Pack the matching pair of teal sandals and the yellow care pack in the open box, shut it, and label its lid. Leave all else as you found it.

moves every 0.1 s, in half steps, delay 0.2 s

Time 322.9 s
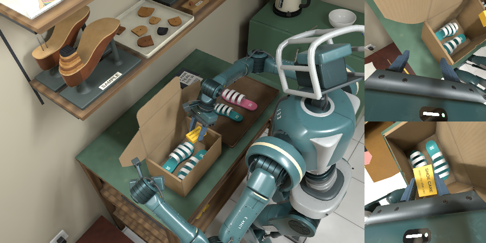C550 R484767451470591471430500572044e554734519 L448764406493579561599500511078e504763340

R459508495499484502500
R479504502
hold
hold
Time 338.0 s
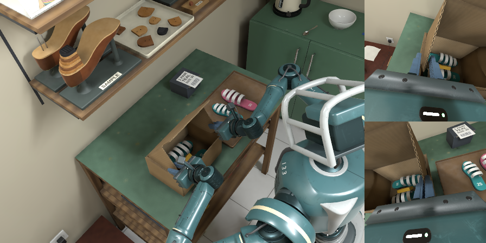C550 R505767468433550554563500578003e586736500 L467766420434551555563500577022e470747323

L510452487497514498500
L507442480494522495500
L498444476492528494500
L489454472492532494500
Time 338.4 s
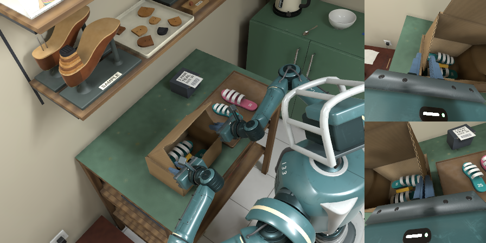C550 R506767468432549555562499578003e587737500 L469758417440553560571500570022e471741317

L481462468492534494500
L478466469494536495538
L479468474494534495500
L482468481493534500500
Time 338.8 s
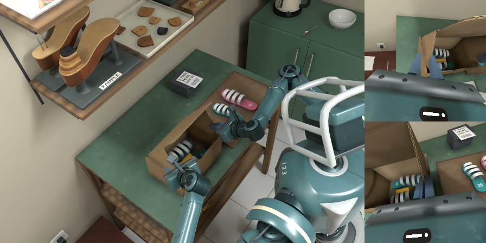C550 R506767468432549555563499578003e587737500 L465749411458559569586501551025e477732300

L488468496492534507500
L491470508493534512500
L492472517492532514500
L492472521492532517500
